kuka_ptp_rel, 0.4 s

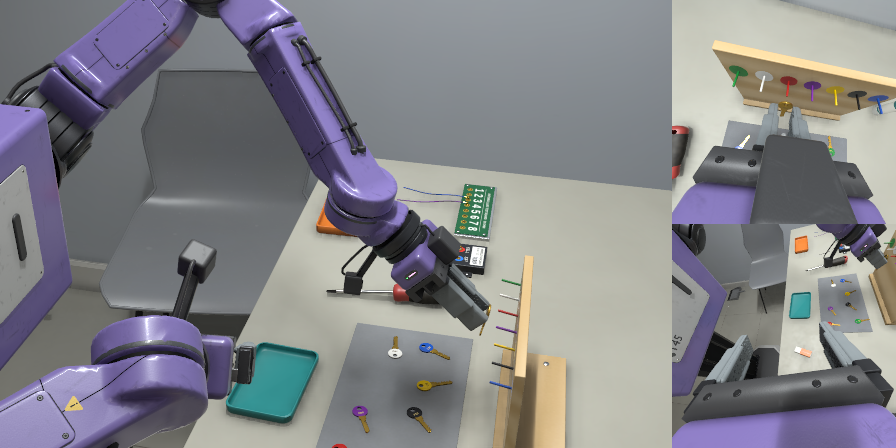R joints 111 67 81 122 129 70 -74, 381 -78 277, -18 81 -56, 98 18 -6, 94. L joints 140 28 17 110 44 29 -83, 627 251 134, 72 0 -69, 1 -100 0, 19. Torso joints 703. Camera 654 -720 827, -18 84 -51, 98 21 1

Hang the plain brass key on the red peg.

L: PTP_REL {A1 -1.72, A2 -1.46, A3 0.14, A4 -3.20, A5 2.28, A6 -1.74, A7 -0.78}
L: GRIP(0.0)
